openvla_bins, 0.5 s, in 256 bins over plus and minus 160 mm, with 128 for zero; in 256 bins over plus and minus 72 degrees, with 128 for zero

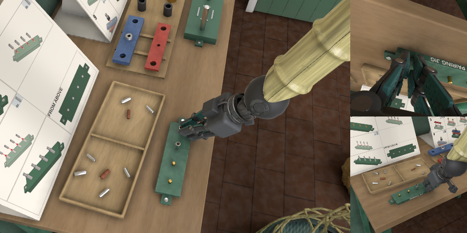R 40 34 817, -61 31 73, -19 84 -51, 9. Camera 755, 9 -50 -86

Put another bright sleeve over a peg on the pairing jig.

128 128 127 128 128 128 79
